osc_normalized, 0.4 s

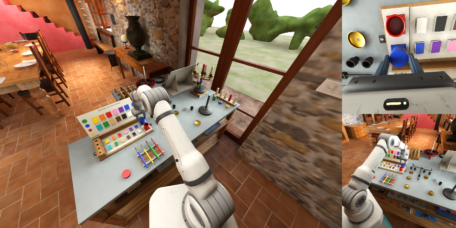R 688 279 76, 1 -1 -100, -49 87 -1, 46. Base. Camera 6 138 745, 72 -11 -68, -15 -99 0

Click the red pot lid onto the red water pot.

[0.000, 0.000, 0.000, 0.000, 0.000, 0.000, -0.10, 0.000, 0.000, 0.000]
